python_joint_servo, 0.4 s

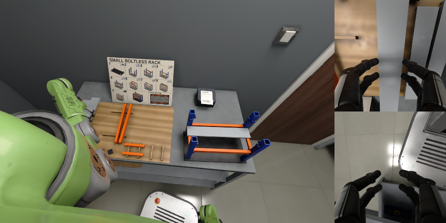R joints -20 -9 -11 52 151 45 95, 158 -220 517, -1 -21 -98, -31 93 -19, 40, tips 18 -28 147, 18 28 147, -18 28 147, -18 -28 147. L joints 57 18 42 34 141 116 9, 369 641 902, 1 1 -100, -25 97 1, 51, tips 18 34 146, 18 -33 146, -18 -33 146, -18 33 146. Torso joints 790. Base. Head 20 55. Camera 99 28 1626, 54 19 -82, 34 -94 0
right.servo_j([-0.348, -0.155, -0.191, 0.914, 2.628, 0.781, 1.653])
right.gripper.move(0.040)
right.move_thumb(0.018, -0.028, 0.147)
right.move_index(0.018, 0.028, 0.147)
right.move_middle(-0.018, 0.028, 0.147)
right.move_ring(-0.018, -0.028, 0.147)
left.servo_j([0.993, 0.321, 0.735, 0.602, 2.469, 2.020, 0.156])
left.gripper.move(0.051)
left.move_thumb(0.018, 0.034, 0.146)
left.move_index(0.018, -0.033, 0.146)
left.move_middle(-0.018, -0.033, 0.146)
left.move_ring(-0.018, 0.033, 0.146)
torso.move(0.790)
base.move(0.000, 0.000, 0.000)
head.move(0.348, 0.958)

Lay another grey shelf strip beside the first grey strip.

left.servo_j([0.832, 0.170, 0.952, 0.652, 2.333, 2.235, 0.037])
left.gripper.move(0.036)
left.move_thumb(0.018, 0.026, 0.145)
left.move_index(0.018, -0.021, 0.144)
left.move_middle(-0.018, -0.021, 0.144)
left.move_ring(-0.018, 0.021, 0.144)
